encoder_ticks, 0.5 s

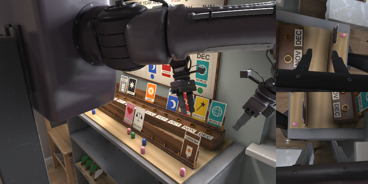R joints 102 65 -116 88 -69 30 -154, 478 -325 1080, -7 43 -90, 100 0 -8, 45. L joints 91 4 -106 72 -56 26 -107, 476 -128 1067, -21 -40 -89, -98 6 20, 45. Torso joints 891. Base. Camera -175 -507 1428, 66 67 -36, 71 -71 -2
3212,2791,732,3053,1265,2392,293,45,3088,2091,845,2862,1410,2342,830,45,891,0,0,2048

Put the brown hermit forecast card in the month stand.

3247,2820,670,3034,1202,2429,228,45,3022,1981,840,2820,1435,2308,879,45,891,0,0,2048
